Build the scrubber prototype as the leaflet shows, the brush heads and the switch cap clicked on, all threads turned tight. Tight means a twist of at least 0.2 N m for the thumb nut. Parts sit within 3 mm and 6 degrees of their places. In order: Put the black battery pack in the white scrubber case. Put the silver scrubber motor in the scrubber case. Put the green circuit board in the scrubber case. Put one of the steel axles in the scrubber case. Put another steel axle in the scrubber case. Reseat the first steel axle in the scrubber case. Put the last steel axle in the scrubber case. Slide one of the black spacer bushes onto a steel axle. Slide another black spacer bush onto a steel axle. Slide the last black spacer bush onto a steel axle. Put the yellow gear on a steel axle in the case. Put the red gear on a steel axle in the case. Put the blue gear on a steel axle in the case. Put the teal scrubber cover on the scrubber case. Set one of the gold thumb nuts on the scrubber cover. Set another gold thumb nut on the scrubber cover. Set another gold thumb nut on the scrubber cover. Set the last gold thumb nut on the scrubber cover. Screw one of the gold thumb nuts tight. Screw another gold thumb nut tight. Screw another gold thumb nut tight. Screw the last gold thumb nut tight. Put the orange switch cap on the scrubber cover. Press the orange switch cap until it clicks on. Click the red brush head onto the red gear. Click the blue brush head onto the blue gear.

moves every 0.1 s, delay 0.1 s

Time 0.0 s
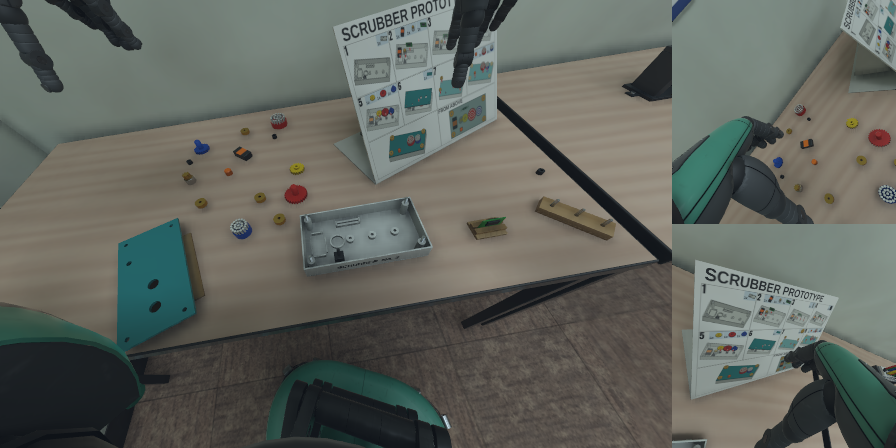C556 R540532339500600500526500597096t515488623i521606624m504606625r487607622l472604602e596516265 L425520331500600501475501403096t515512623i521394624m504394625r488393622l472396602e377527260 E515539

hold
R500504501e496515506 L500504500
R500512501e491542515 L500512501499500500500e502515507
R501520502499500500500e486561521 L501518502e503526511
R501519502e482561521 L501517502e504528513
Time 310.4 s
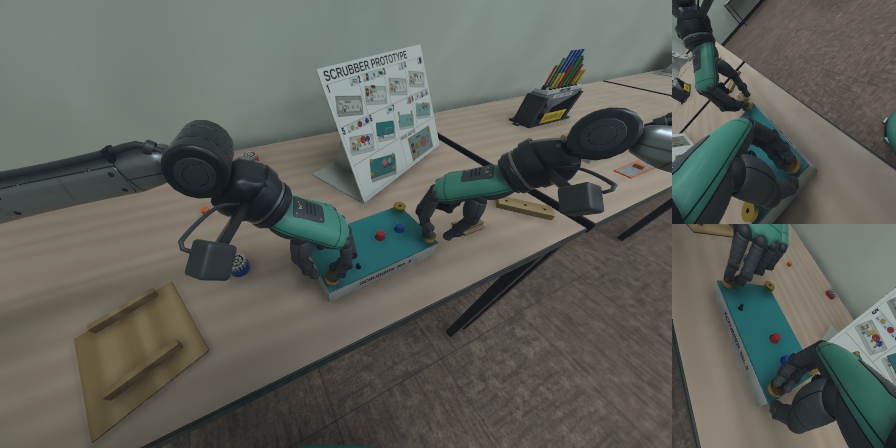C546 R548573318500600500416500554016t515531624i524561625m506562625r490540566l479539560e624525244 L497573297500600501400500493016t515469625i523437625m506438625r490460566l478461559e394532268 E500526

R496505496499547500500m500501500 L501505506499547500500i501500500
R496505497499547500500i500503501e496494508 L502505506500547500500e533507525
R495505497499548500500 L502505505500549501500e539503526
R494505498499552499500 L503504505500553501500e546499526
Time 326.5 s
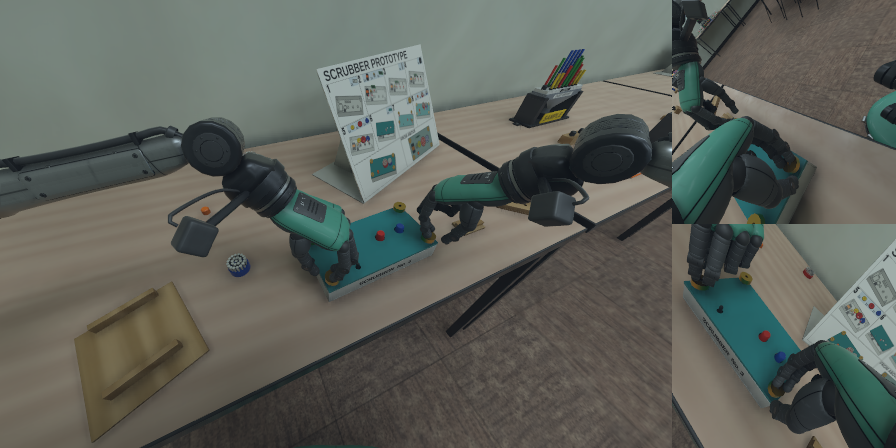C546 R547573317499600501432499573016t515531624i524561625m506563625r490540566l479539560e625526241 L497573298500600501402500518016t515468625i523438625m507438625r490460566l478461559e398532271 E500526

R495506497499548500500e490494521 L502504505500549501500
R494505498499552500500i500503501e484491534 L503504505500553501500
R494505499499556500500e473489548 L504504505500557501500e553499525
R493505501499559499500e462486555 L505504504500559500500e555496521
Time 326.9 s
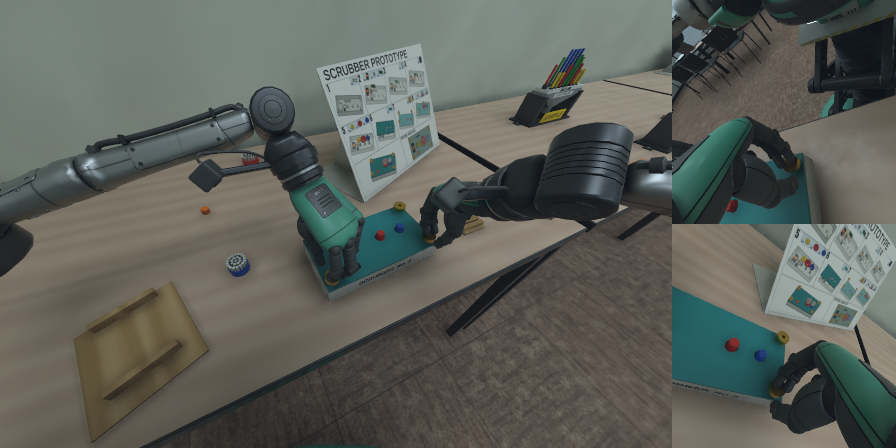C546 R545573316499600500495500600016t515531624i524561625m506562625r490540566l479539559e622524248 L498573300501600500437500578015t515468625i524438625m507438625r490460566l478461559e414535282 E500526

R494504502499550499500i500503501e463487546 L504503503500549500500e546500514
R499500500499508499500i500504502e494498508 L500499501500508501500
R503497498499465500500m501501501 L495496500501466501500
R506497498500445500500 L494496498501446501500
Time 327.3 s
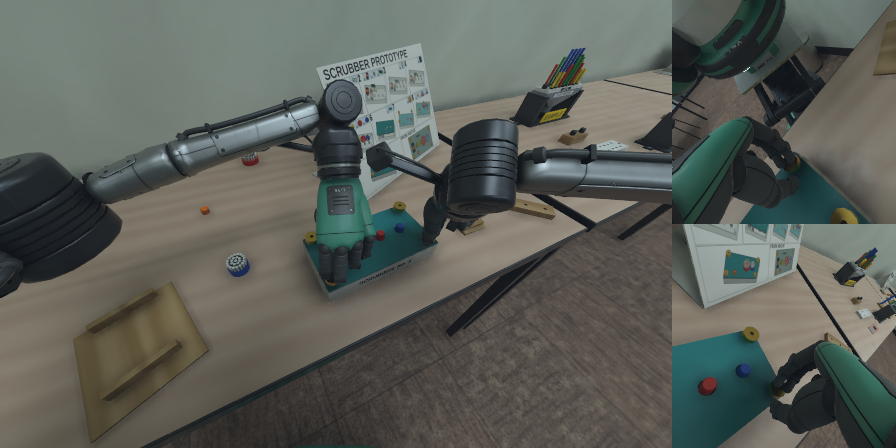C546 R544573316500600500548500588015t515531624i523561625m506561625r490540566l479539560e612520262 L500573300500600499487501599016t515468625i524438625m507438625r490460566l478461559e429535287 E500526

R506498498501442501500i501503501 L494497495500443500500e447501477
R506499500501445501500i500499499 L495498495499445500500e450497474
R506499502501449501500i500498499m499500500 L496499495499449500500e456495473
R505499503501451501500i500498499 L498499495500452500500e463493474
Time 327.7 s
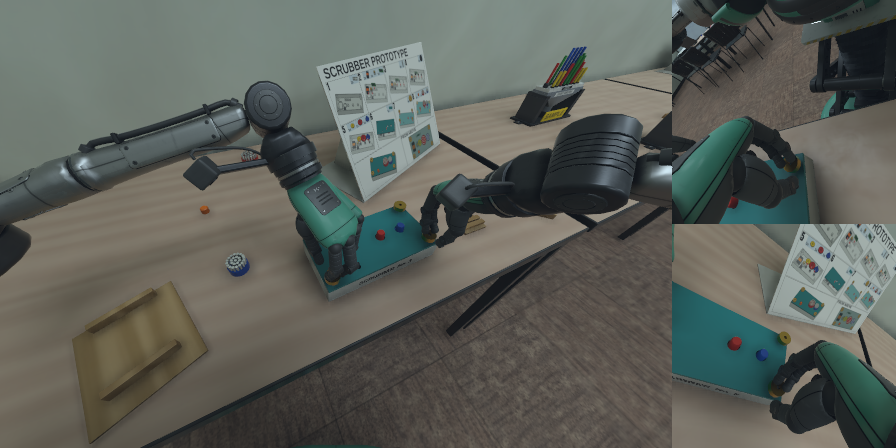C546 R546572315500600499472501596018t515531624i524564626m507563626r490540566l479539560e624525243 L498572299499600500421499561015t515468625i524438625m507438625r490460566l478461559e408535278 E500526

R505499504500452501500 L499500494500453500500e469491476
R504499504500453501500 L499500494500453499500e475489478
R503499505500453501500 L500500494500453499500
R502499506501452501500 L501500494500453500500
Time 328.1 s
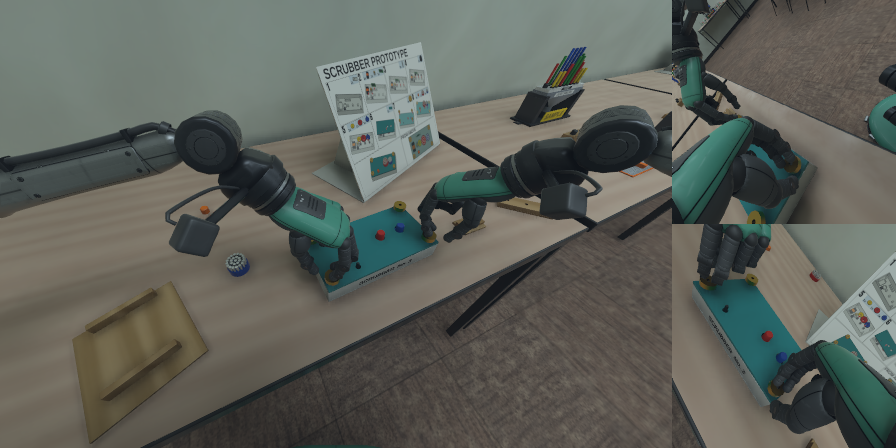C546 R548572316501600499417501556017t515531624i524563625m506563626r490540566l479539559e625526242 L497572297499600500400499497015t515468625i524438625m507438625r490460566l478461559e395531269 E500526

R501500504500460502500 L502500495500461500500
R500500502500478501500 L502499498500478499500
hold
hold
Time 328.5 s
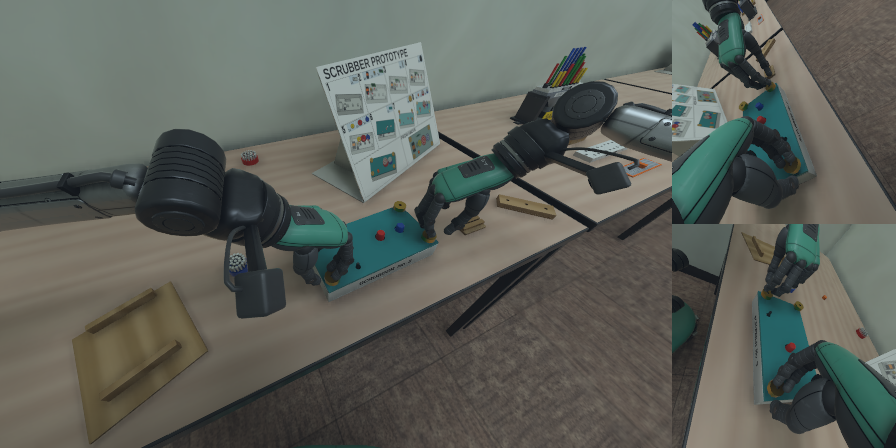C546 R549572318500600499400500506017t515531624i524563625m506563626r490540566l479539559e620527251 L497572295500600500415500447015t515468625i524438625m507438625r490460566l478461559e393528266 E500526

hold
R499504498500520500500 L498504502500519501500
R498508496500539499500e514497473 L497508504500539501500
R498507494500547500500 L498507505500547499500
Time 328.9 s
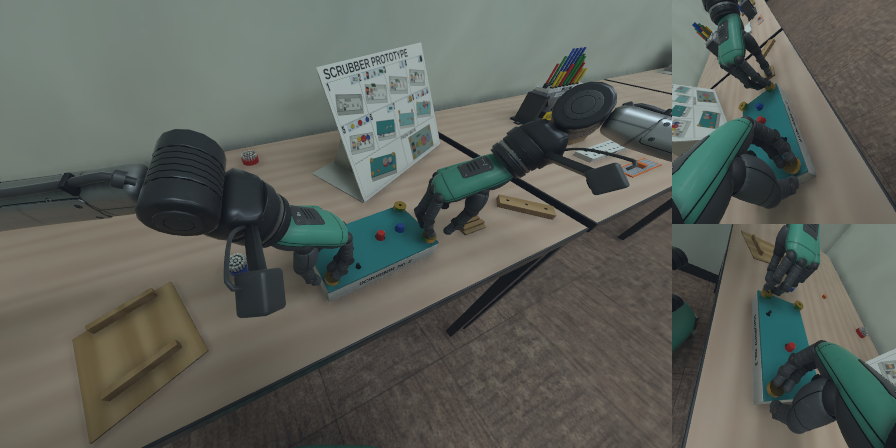C546 R549572318500600500401500516017t515531624i524563625m506563626r490540566l479539559e621527249 L497572295500600500411500455015t515468625i524438625m507438625r490460566l478461559e393529266 E500526

R498506494500548500500 L499505505499547499500
R497506495499547500500 L500505506499547500500e522510520
R496506496499547500500 L501505505499547501500e529508524
R495505496499547499500m501500500 L501504505500547501500e534507525
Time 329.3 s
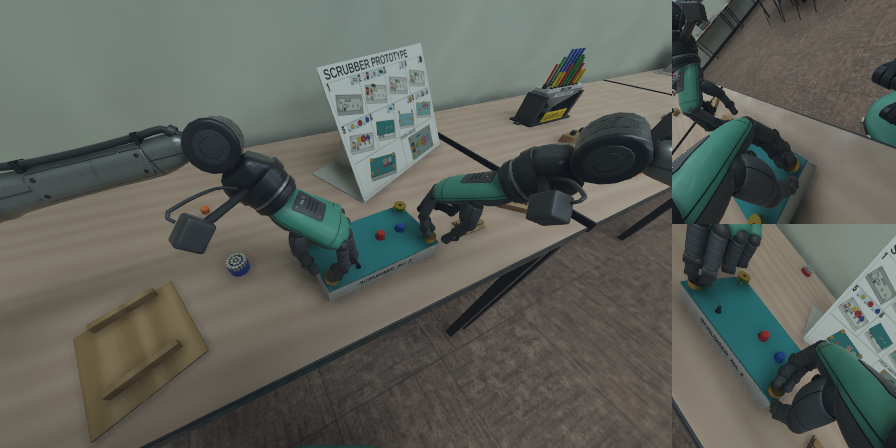C546 R547573317500600501433499574016t515531624i524561625m506562625r490540566l479539559e625526240 L497573298501600500402501520015t515468625i524438625m507438625r490460566l478461559e398533272 E500526

R495505497499548499500i500502501 L502504505500549501500e540506525
R494505498499552500500 L503504505500553501500e547503526
R493505500499557500500i500503501 L504504504500557501500e552499524
R493505501499560499500m500500501 L505504503500559501500i500500501e555496521
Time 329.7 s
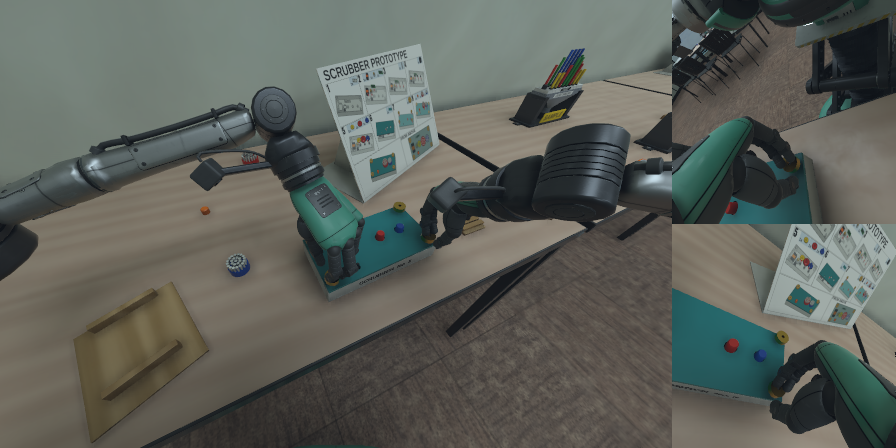C546 R545573316499600501497499600016t515531624i523561625m507563625r490540566l479539559e622524248 L498573300501600500439500579015t515468625i524438625m507438625r490460566l478461559e414536282 E500526

R495504502499546499500i501504501 L504503503500546501500e541486513
R499500500499503499500 L499499502501503501500e502486501
R503497498498462500500i501505502m500500501 L495496500501462501500i500499500
R506497497499444500500 L493496497500444501500
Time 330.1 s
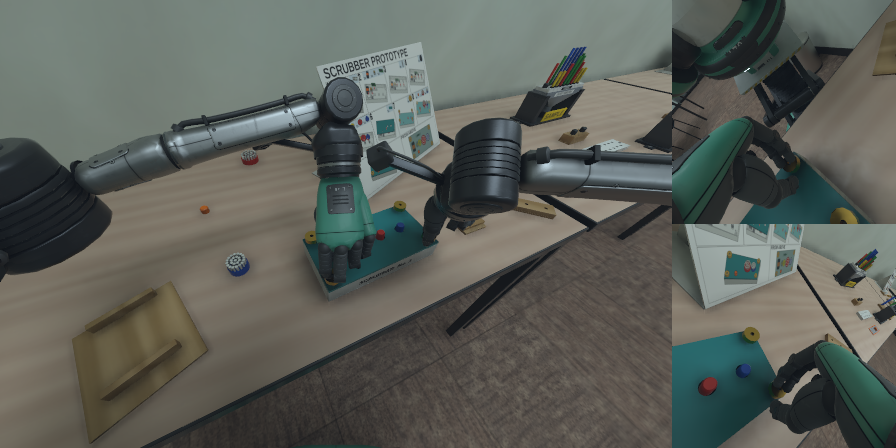C546 R543573316500600501547500588015t515531624i523561625m507561625r490540566l479539559e612520262 L500573300500600500487500599016t515468625i524438626m507438625r490460566l478461559e428531287 E500526

R506498498500442500500 L493498495500442501500
R506499500501446501500i500498499 L495499495500445500500
R506499502501449502500 L496500495500449500500
R506499503500451501500i500498499e506501486 L497500495500452500500e464491474
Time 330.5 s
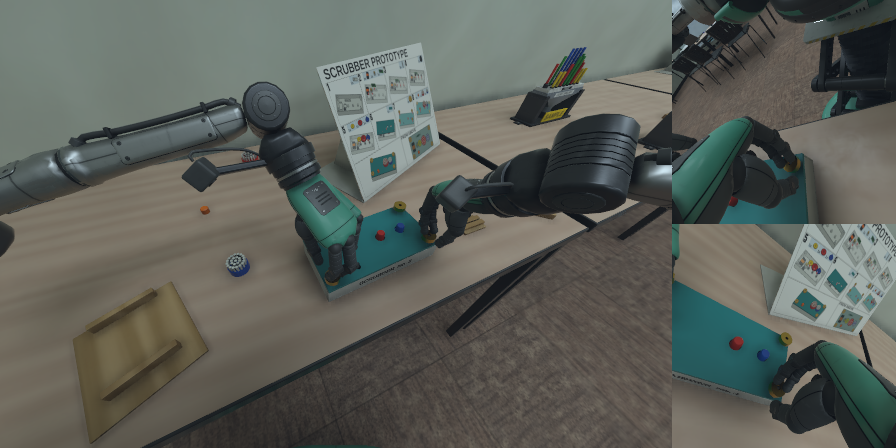C546 R546572315501600499470501596017t515531624i524564626m507562626r490540566l479539559e624525244 L497572299499600500420499560016t515468625i524437626m507438625r490460566l478461559e407532278 E500526

R505499504500453501500 L498500494500453500500e470486475
R504499505501453501500 L499500494500453500500e476486478
R503500505500453501500 L501500494500454500500e484487484
R502501505500453501500 L502500494500454500500e493488492
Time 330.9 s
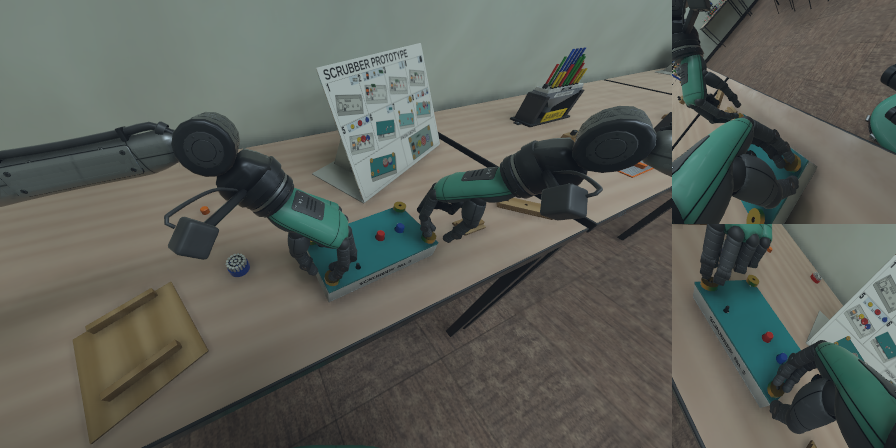C546 R548572317501600500416501555016t515531624i524562625m507562626r490540566l479539559e624525242 L497572297499600500400499495016t515468625i524437626m507438625r490460566l478461559e395528268 E500526

R500501504500470501500 L501501497500470499500e497492496
R499505500500506501500 L500505501500505499500
R499507496500534500500 L499506504500534500500
R499506494500545499500 L499505505500545500500e510519511
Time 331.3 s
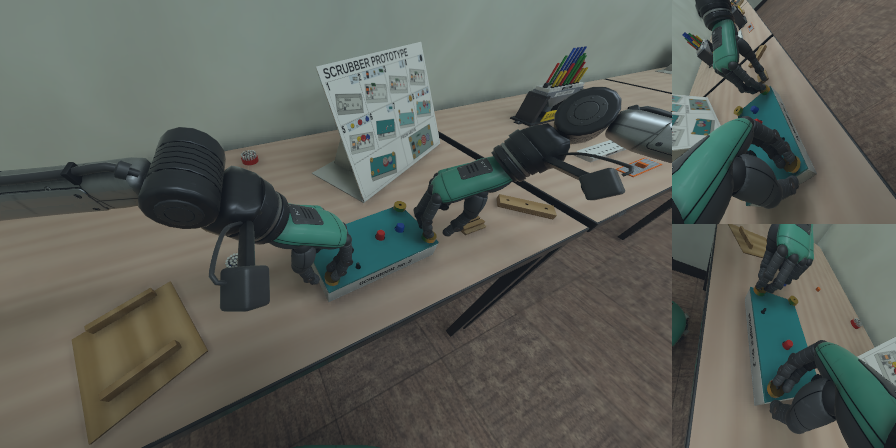C546 R548573318500600499403500523016t515531624i524562625m507562626r490540566l479539559e622526248 L497573296500600500408500461016t515468625i524438626m507438625r490460566l478461559e392525265 E500526

R498506494500547499500 L500505505499547500500i500501500e517523517
R497506495500547500500m500499500 L500505505499547500500
R496506495499547500500 L501505505499547500500
R496506496499547500500 L502505505499548500500
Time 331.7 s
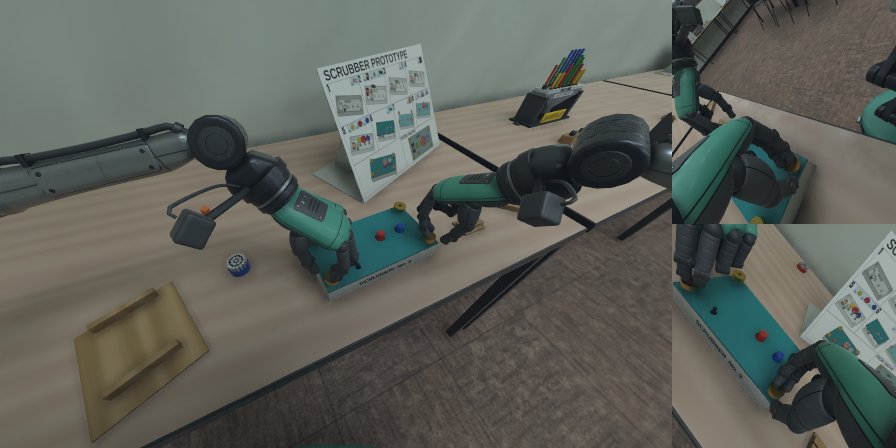C546 R547573317500600501436499577016t515531624i524562625m506563625r490540566l479539559e625526240 L497573298500600501403500525016t515468625i523437626m507438625r490460566l478461559e399532272 E500526

R495506497499551499500 L502505505500551501500e543504527
R493506498498556500500 L503504505500556501500e550500527
R493506500499560500500i499500501m499499500 L505504504500560501500e556498524
R492505501499560500500i499501501 L506504503500561500500e557500519
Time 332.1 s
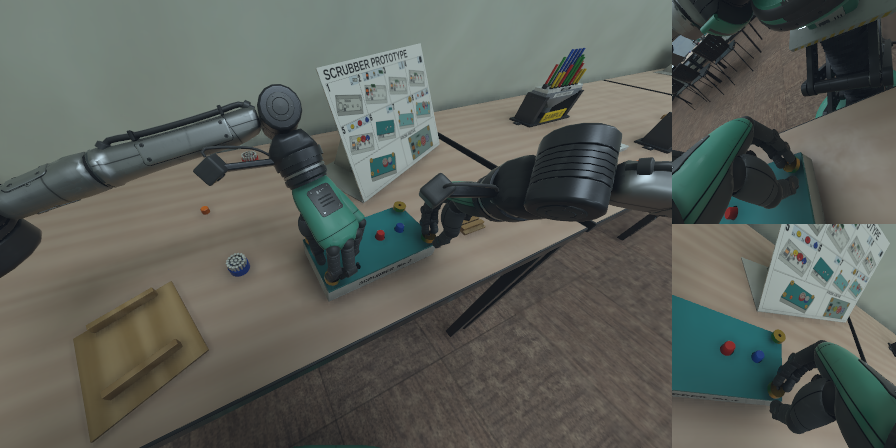C546 R545573316500600500504500600016t515531624i524562625m507563625r490540566l479539559e621523250 L498573300500600500444500583016t515468625i523438626m507438625r490460566l478461559e416534283 E500526

R496502500499530499500 L502501502500531500500i501500500e529502508
R501499498499484499500m500499500 L497497501500484501500
R505497497499453500500i501502500 L494496499501453501500
R506497497500443501500m501500500 L494496496500443500500e446501479
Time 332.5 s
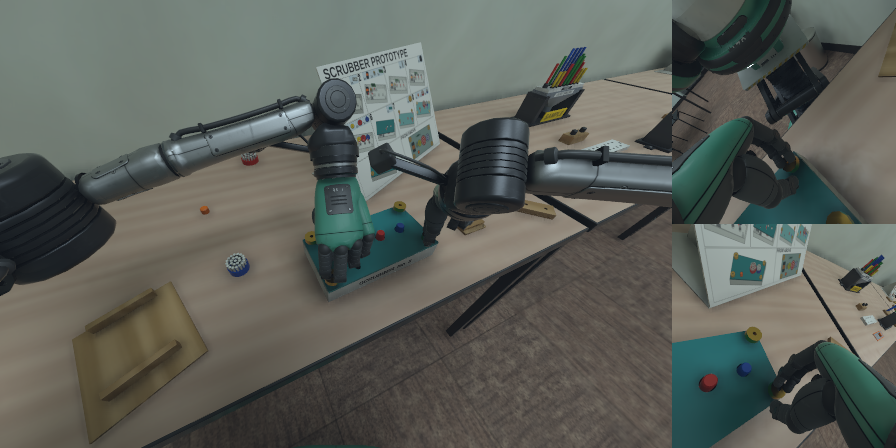C546 R544573316500600500541500591016t515531624i523562626m506562625r490540566l479539559e614521260 L499573300500600500479500598015t515468625i524438625m507438625r490460566l478461559e427535286 E500526

R506498499501443501500 L495498495500444500500e448498475
R505499501501447501500 L496499495500448500500e453496473
R505499502501450501500i500499500 L497500494500450499500e460495473
R505499503501451501500 L498500494500451499500e465493474
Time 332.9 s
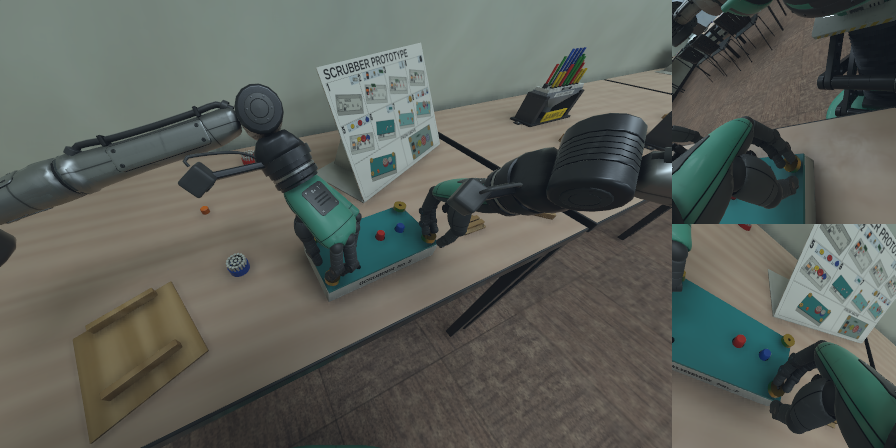C546 R546572315501600499464501593017t515531624i524563625m507562625r490540566l479539559e624525243 L497572299499600501416499554015t515468625i524438625m507438625r490460566l478461559e406535277 E500526

R505499504501451502500 L499500494499452499500e473490477
R503499505500452502500 L500499494499452500500
R502500506500452501500 L501500494500452500500
R501501505500458501500 L501501495500458500500
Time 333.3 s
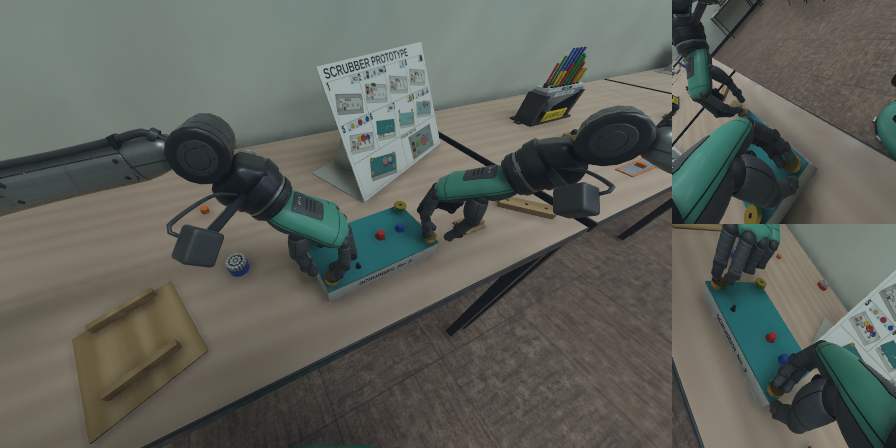C546 R548572317500600499412500548016t515531624i524562625m507562625r490540566l479539559e624526243 L497572297499600500401499487015t515468625i524438625m507438625r490460566l478461559e394530267 E500526

R500503501500490501500 L500503499500491499500
R499507497500525500500 L499506503500526500500
R499506494501544499500 L499506505500543500500
R498506494500547499500 L500505505499547500500i499500500e515510515
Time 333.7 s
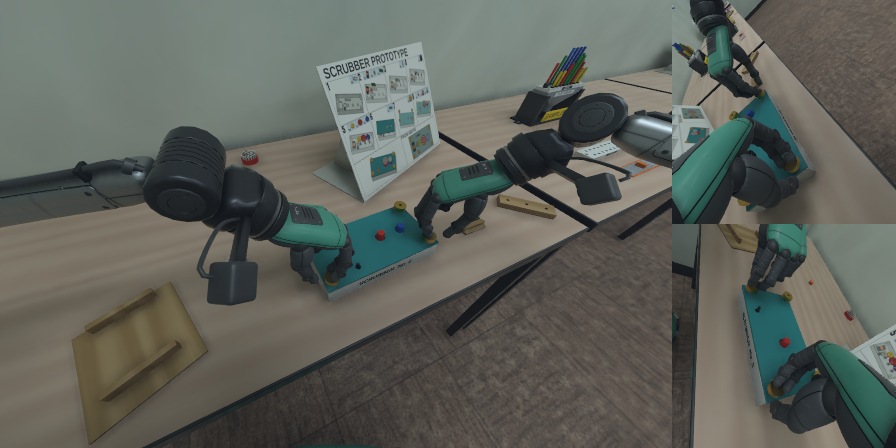C546 R548573318500600499405500532016t515531624i524561625m507562625r490540566l479539559e623527246 L497573296500600501404500471015t515468625i524438625m507438625r490460566l478461559e393530266 E500526

R497506495500547500500i500501500 L500505506499547500500e522510520
R496506496499547500500 L501505506499547500500e528510523
R496505496499547499500i500502501 L502504506499547500500e534509525
R495505497499548499500i500502501 L503504506500549500500e540506526
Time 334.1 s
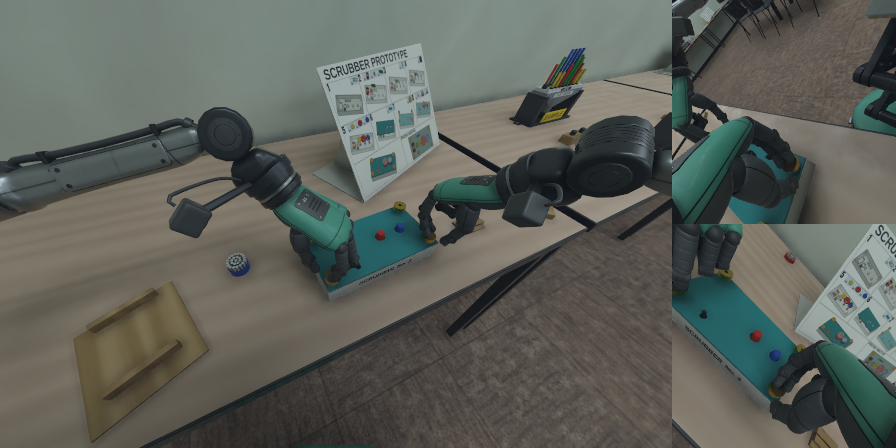C546 R547573316499600500446499584016t515531624i524561625m506562625r490540566l479539559e625527241 L497573298500600500407500536016t515468625i523438625m507438625r490460566l478461559e401534274 E500526

R494505498499553500500 L504504505500553500500e547500526
R493505500499557500500i500503501m499500501 L505504505500557501500e552495524
R493505501499559499500e461487556 L505504504501560501500i501500501e556494521
R494504502499546499500e465488544 L504502503500546500500e543500513
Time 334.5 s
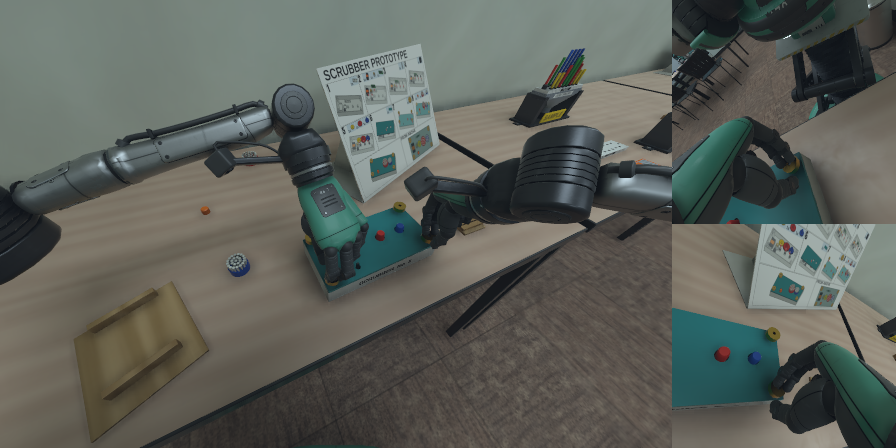C546 R545573316499600500518500598016t515531624i523561625m506562625r490540566l479539559e619524254 L499574300501600500456500590015t515468625i523438625m507438625r490460566l478461559e420534284 E500526

R499500500499503499500i501504501m500500501e497498504 L500499501500503501500
R503497498499462500500 L495496500500463501500i501500500
R506497497500444500500 L493496497500445501500
R506498498501442501500 L494497495500442500500i500500499e446500476
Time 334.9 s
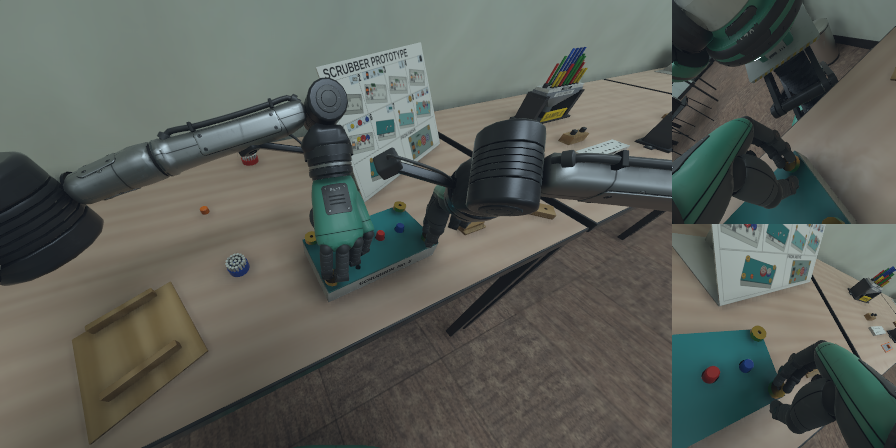C546 R544573315500600499530501595017t515531624i524563626m506562626r490540566l479539559e616523257 L499573300500600500468500595016t515468625i524438626m507438625r490460566l478461559e423534285 E500526

R506499500501445501500i500498500m500500499 L496499495500445500500e450496474
R506498502501449501500 L496499495500449500500e457494473
R505499504501451501500 L497500495500451500500e463493473
R505499505501452501500 L499499494500452499500e470490475
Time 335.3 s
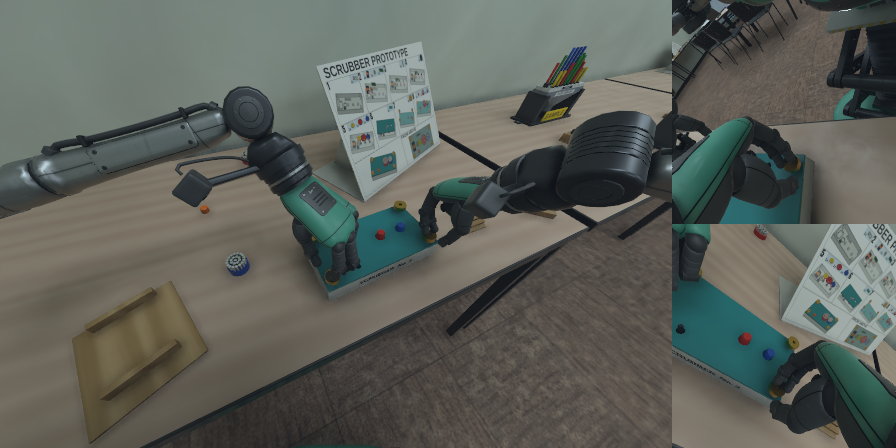C546 R547572315501600499454501589017t515531624i524563626m506562625r490540566l479539559e625526241 L497572298499600500410499544015t515468625i524438625m507438625r490460566l478461559e403533275 E500526

R504500504500452501500 L500500493500452499500e477488479
R503499505500451501500 L500500494500452500500
R502499506500451501500 L501500495499452500500
R500499504500463502500 L502500496500464499500
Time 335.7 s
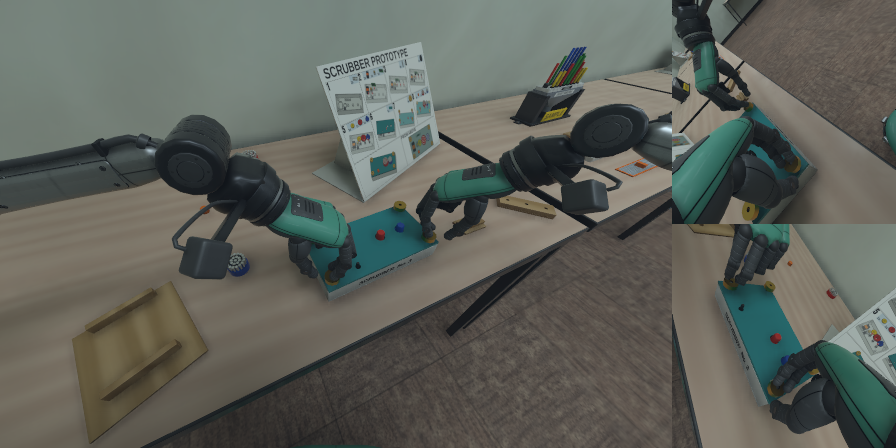C546 R548572317501600500408501538016t515531624i524563626m506562625r490540566l479539559e623527245 L497572296499600500403499476015t515468625i524438625m507438625r490460566l478461559e393528267 E500526

R499500502500482501500 L501500498500482499500
R500500500
hold
hold
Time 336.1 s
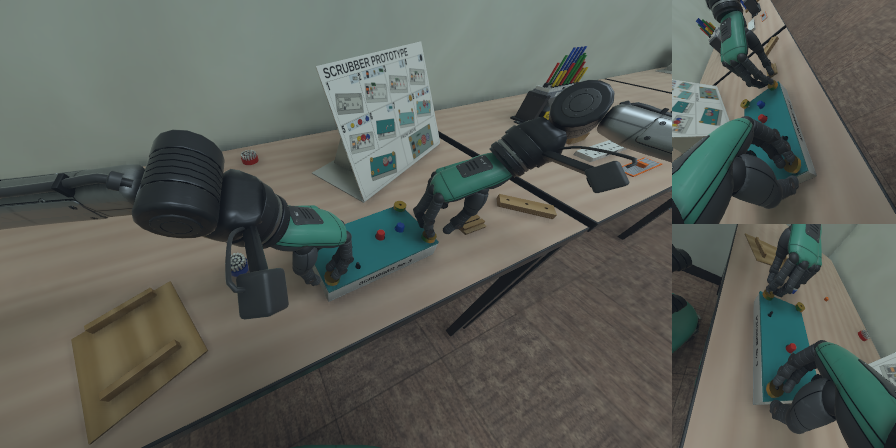C546 R548572318500600500400500506016t515531624i524563626m506562625r490540566l479539559e620528252 L497572295501600500416500446015t515468625i524438625m507438625r490460566l478461559e393527266 E500526

R500503498500513500500 L500502501500513500500
R500506496500531500500e513497475 L499506503500531500500
R499507494500544499500 L499507505500543500500
R498506494500547499500 L500505505500547500500
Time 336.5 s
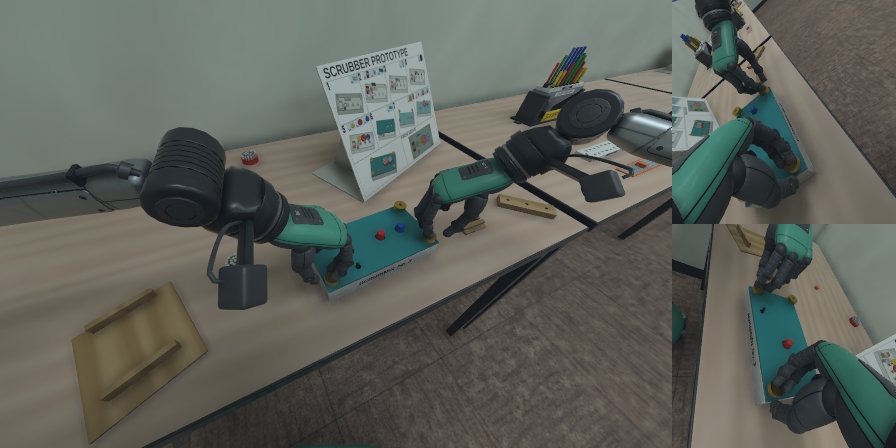C546 R548573318500600500403500526016t515531624i524562626m506562625r490540566l479539559e622527247 L497573296500600500407500464015t515468625i524438625m507438625r490460566l478461559e393528266 E500526

R497506495500547500500i500501500 L500504506499547500500
R497506496500546500500 L501504506499547500500i500500501e525510522
R496505497499547499500 L501504505500547500500e531507524
R496505498499547499500i500504501m501500501 L502504505500547500500e536506525
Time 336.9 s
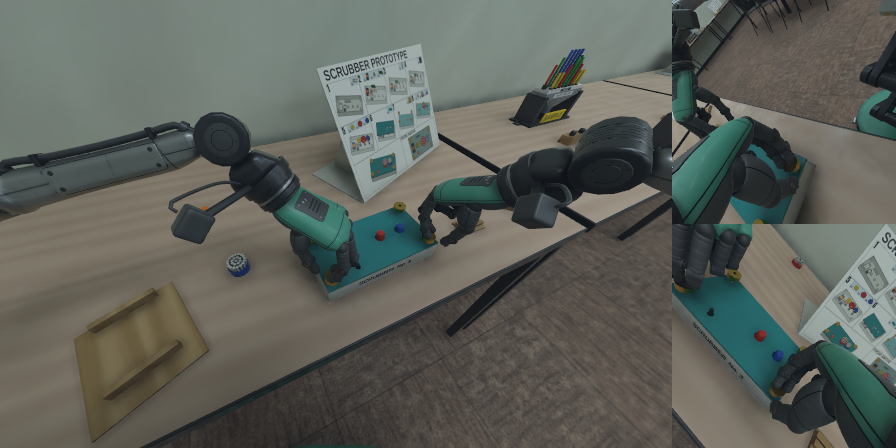C546 R547573316499600501441499580015t515531624i523560625m506562625r490540566l479539559e626527240 L497573298500600500405500530015t515468625i524437625m507438625r490460566l478461559e400533273 E500526

R495505499499551499500i500504501e486493531 L503504505500551501500e544504526
R494505500499555499500i500505501e476490544 L504504505500555501500e551501526
R494505501499558499500e466490554 L505504504501558501500e555498522
R494505502499557499500m500501501e460493553 L505504503501557501500e552489517
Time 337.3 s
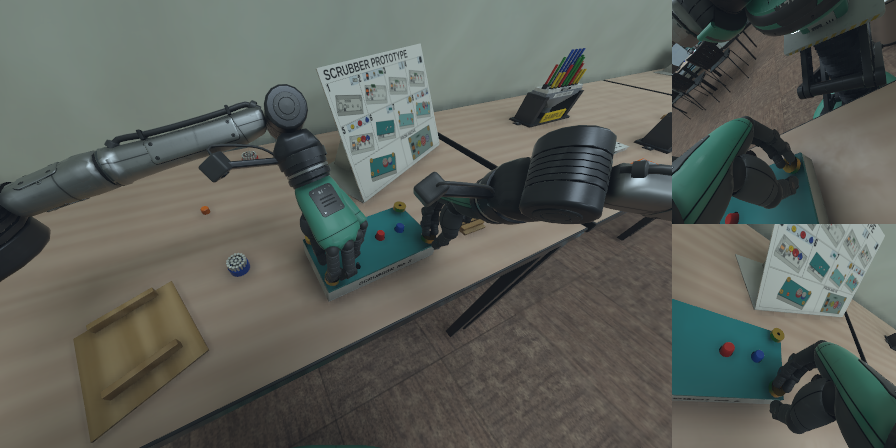C546 R545573315499600500509500600015t515531624i523560625m507562625r490540566l479539559e620524252 L499573300501600500449501586016t515468625i524438626m507438625r490460566l478461559e417534284 E500526

R498501501499522499500i501505502 L502501502501522501500e519486506
R503497499499476500500 L496497501501475502500
R506496498499449500500i501505502 L493496498501448502500
R506497498500442500500 L494496496500442501500
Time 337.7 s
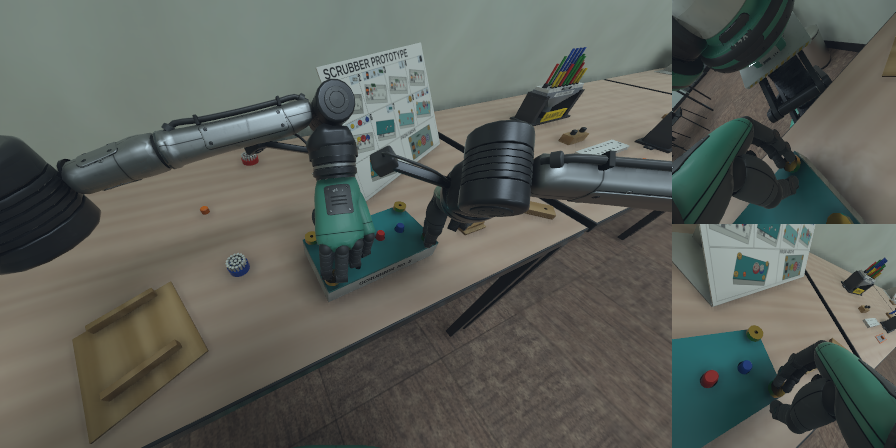C546 R544573315499600500538500593017t515531624i523563626m507562625r490540566l479539559e615523259 L500573300500600500476500597016t515468625i524437626m507438625r490460566l478461559e425531286 E500526

R506499499501444500500i500498499 L495498495500444500500
R506499501501448501500i500497499e515504467 L495500495500448500500e455495473
R506500503500450501500e508501481 L496501495500450500500e461490473
R505499504500451501500 L498500495500451500500e467488474
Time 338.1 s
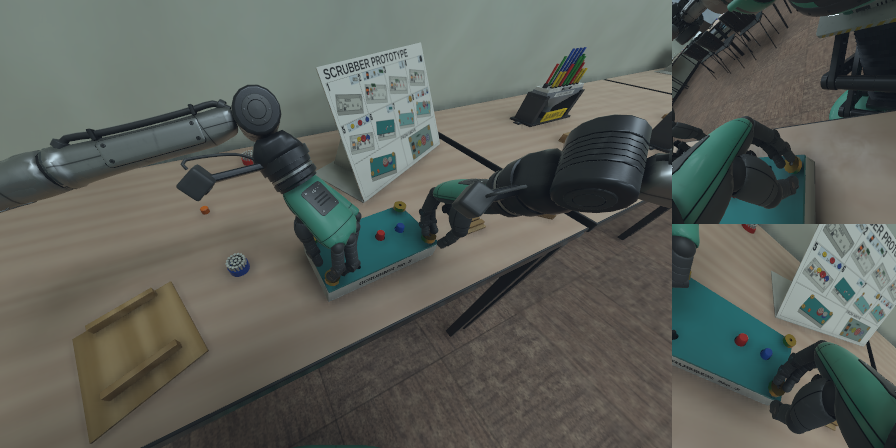C546 R546572315501600499461501592017t515531624i524564626m507563626r490540566l479539559e625526242 L497572299499600500414499551016t515468625i524438626m507438625r490460566l478461559e405531277 E500526

R505500505500451501500i500499500 L499500494500451500500e473487476
R503499505500452501500 L500500494500453500500e481486481
R502500506500453502500 L501500494500454500500e489486488
R501500505501461502500 L502500495500462499500e497489495
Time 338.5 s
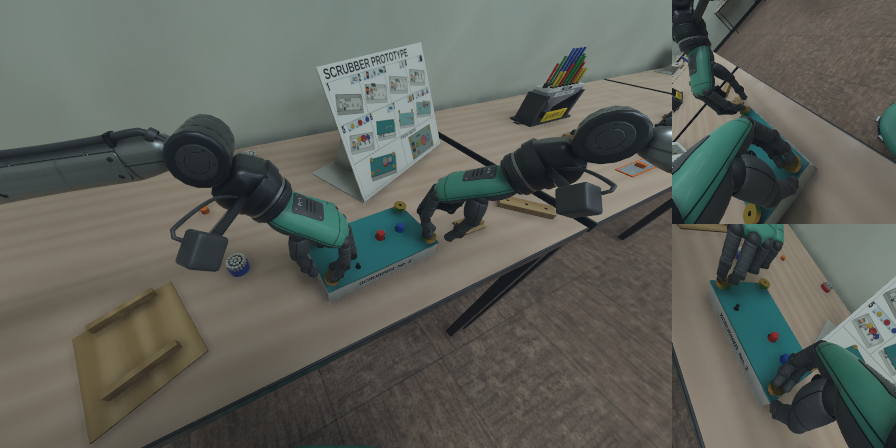C546 R548572317501600499411501545017t515531624i524562626m507563626r490540566l479539559e624526244 L497572297499600500401499484016t515468625i524438626m507438625r490460566l478461559e394525267 E500526

R500504501500494501500 L501503499500494499500
R499506497500527499500 L499506503500527500500
R499506494500544499500 L498506505500543500500
R498506494500547499500m500499500 L499505505499546500500e515527516
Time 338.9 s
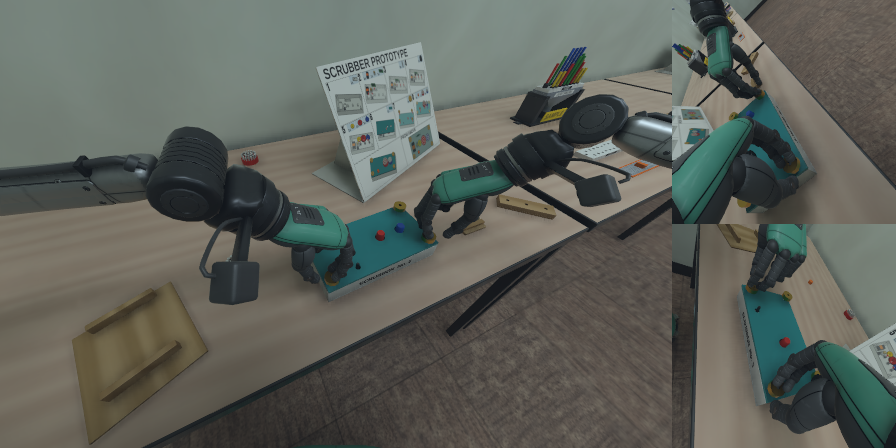C546 R548573318500600500406500533016t515531624i524562625m507563625r490540566l479539559e623527246 L497573296500600501404500471016t515468625i524437626m507438625r490460566l478461559e393524266 E500526

R497506495500547500500 L500505505499547500500i500501499e522528521
R496506496499546500500i500501500 L501505505499547500500e529520524
R496506496499546500500 L501504505500547501500e534511525
R495505497499549499500i500502500 L502504505500549501500i500502500e540506526
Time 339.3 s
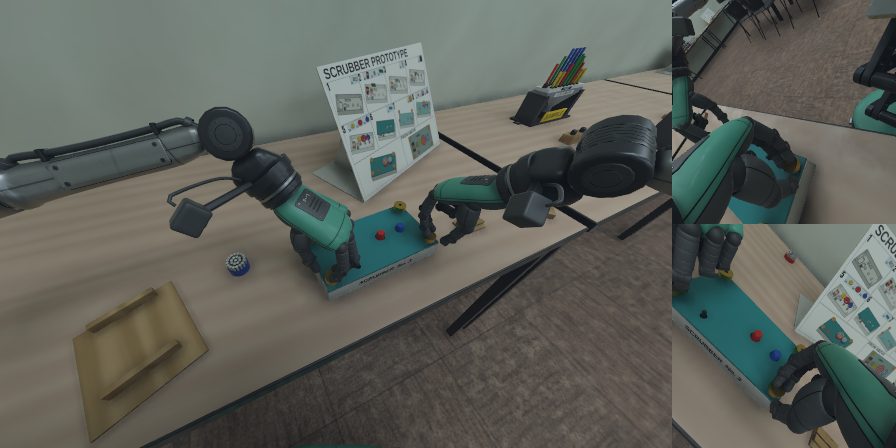C546 R547573316499600501446499584016t515531624i524561625m507563625r490540566l479539559e625526240 L497573298501600500407500536016t515468625i524437625m507438625r490460566l478461559e401533274 E500526

R494505498499553499500 L503504505500553501500e547502526
R494505500499557500500m499499500 L504504505500557501500e553495525
R494505501499559500500i500502501 L505504504500560500500e556493521
R495503501499546499500 L504503503500546500500e543499513
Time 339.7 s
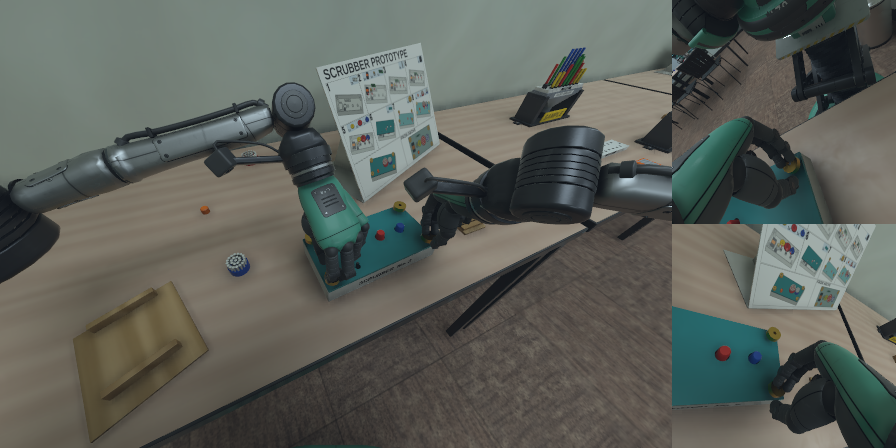C546 R545573316499600501518499598016t515531624i524562625m506562625r490540566l479539559e619523254 L499573300500600500456500590016t515468625i524437625m507438625r490460566l478461559e420533284 E500526

R500499500499503499500 L500499501500503501500
R504497498499463500500i500503501 L495496500500463501500i500503500
R506497497500444500500m501500500 L494495498500445501500
R506497498500442500500 L494497496500443501500i500499500e446498476
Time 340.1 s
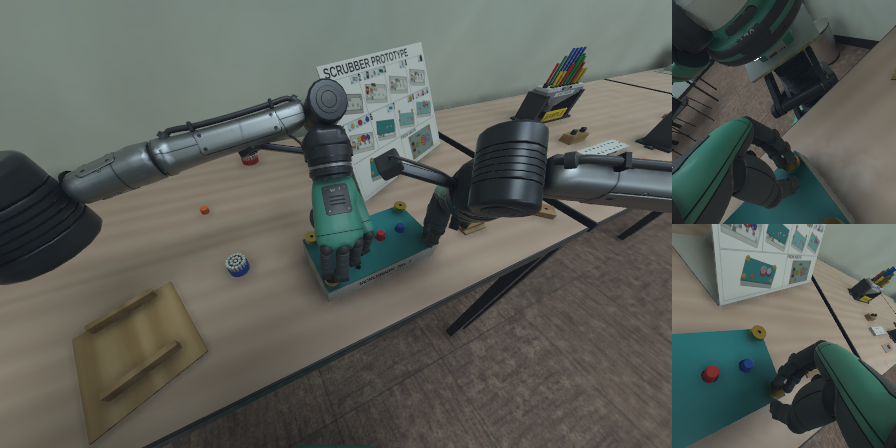C546 R544573315500600499530501595017t515531624i523563626m506562625r490540566l479539559e616523257 L499573300500600500468500595015t515468625i524439625m507438625r490460566l478461559e423534285 E500526

R506498500501446501500i500499500 L495499495500446500500e450495474
R506499502501449502500 L496499495500449500500e456494473
R505500503501451501500 L498500494500451500500e463493473
R505499505501451501500 L499500494500452499500e469489474
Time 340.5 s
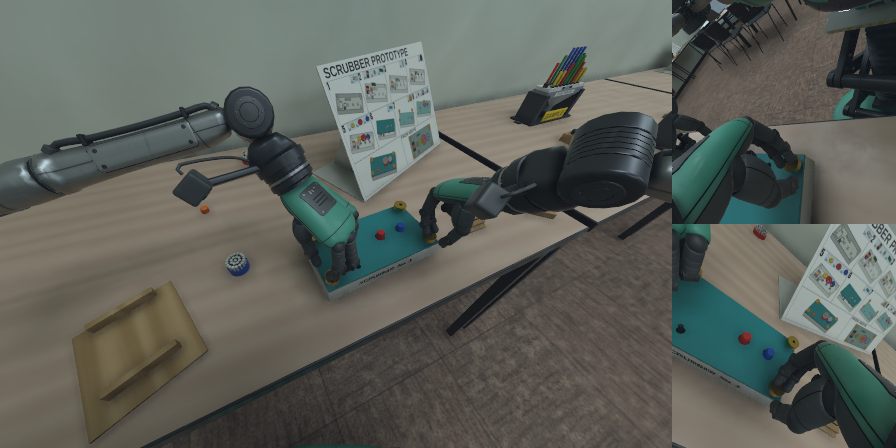C546 R547572315501600499454501589017t515531624i523563626m507562625r490540566l479539559e625526241 L497572299499600500411499545016t515468625i524438625m507438625r490460566l478461559e403532275 E500526

R504499505500452501500i500499500 L499500494500452499500
R503500505500452501500 L500500494500452500500
R502500506500452501500 L502500494500452500500
R500502503500475501500e493499515 L502502497500476499500
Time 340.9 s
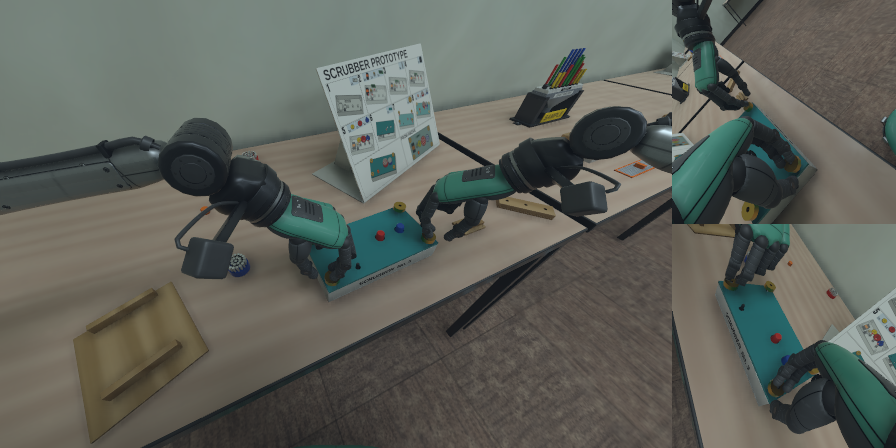C546 R548572317501600500408501539016t515531624i523562626m507562625r490540566l479539559e623527245 L497572296499600500403499477016t515468625i524438625m507438625r490460566l478461559e393528267 E500526

R499505498500513501500 L500505502499513499500
R499507495500539499500 L498507505499538500500
R498506494500547499500 L499505505500546500500
R497506495500547500500 L500505505500548500500
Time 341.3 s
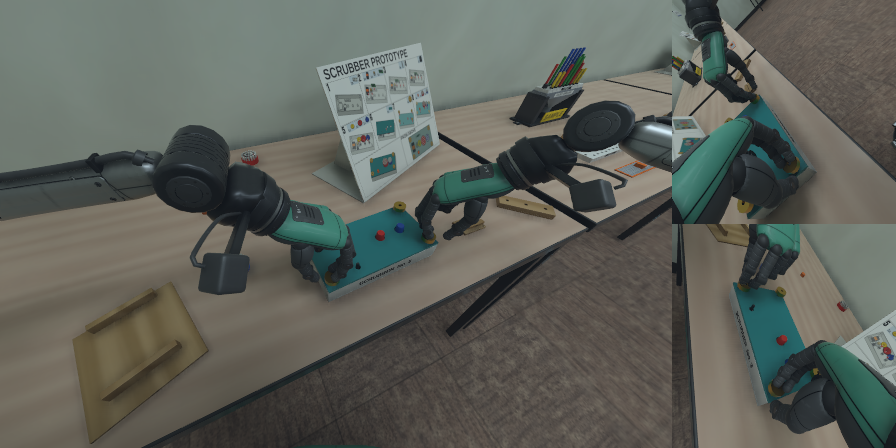C546 R548573317500600500409500542016t515531624i523561625m507562625r490540566l479539559e624527245 L497573297500600500402500480016t515468625i524437625m507438625r490460566l478461559e393529267 E500526

R497505496500547500500i501503500 L500504506499548500500i500501500
R496505497500547499500i501504501 L501504506499547500500
R495505497499547499500i501504501e493494517 L502504505500547500500
R494505498499551500500i501505501m499500501e485490531 L503504505500551501500
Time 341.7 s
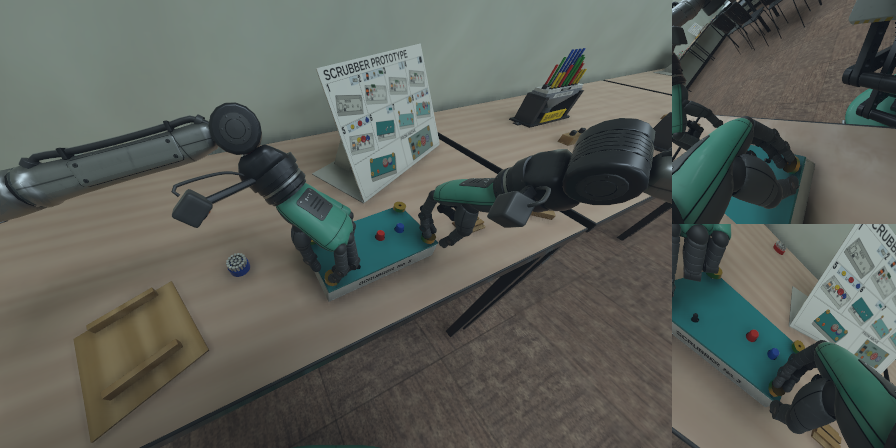C546 R547573316500600500455500589015t515531624i523560624m507562625r490540566l479539559e625527241 L497573299501600500411501545016t515468625i524437625m507438625r490460566l478461559e403534276 E500526

R494505500499555500500e476490544 L504504505500556501500
R494505501499558499500i501506501e466491554 L505504504500559501500
R494504502499557499500i501505502e460493554 L506504503500557500500i500502500
R498501501500522499500i501506502m500501502e483496521 L502500502500522501500
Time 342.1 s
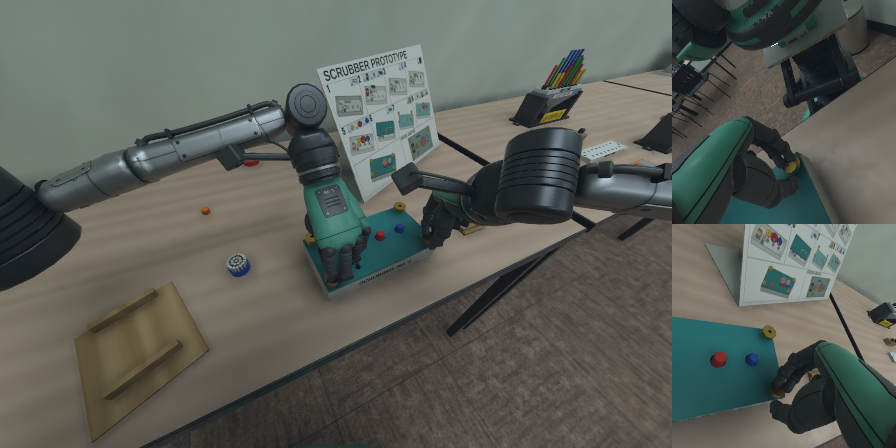C546 R544574316499600500529500596015t515531624i524561624m506562624r490540566l479539559e616523257 L499574300501600500468500595016t515468625i523437625m507438625r490460566l478461559e423535286 E500526

R503497499500476500500 L497496501501476501500
R506496498499449500500 L494495499501449501500i500502500
R506497498500442500500i500502501 L494496496500442500500i500499500
R506498500501444501500i499497499m500500499 L495499495500444500500
